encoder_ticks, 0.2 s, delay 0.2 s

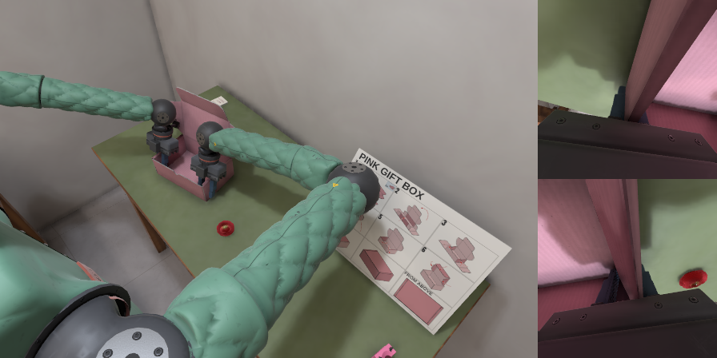R joints 76 12 -101 92 -85 80 -101, 620 157 25, -34 -1 -94, 0 -100 1, 33. L joints 78 59 -104 105 90 -82 42, 639 371 22, -33 2 -94, -7 -100 0, 9. Torso joints 739. Base. Camera 91 -420 959, 55 34 -76, 51 -86 -2
2914,2186,894,3098,1082,2955,901,33,2939,2723,862,3247,3074,1114,2526,9,739,0,0,2048

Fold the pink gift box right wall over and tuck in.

2911,2197,898,3102,1085,2945,925,63,2937,2725,860,3243,3076,1111,2528,4,739,0,0,2048
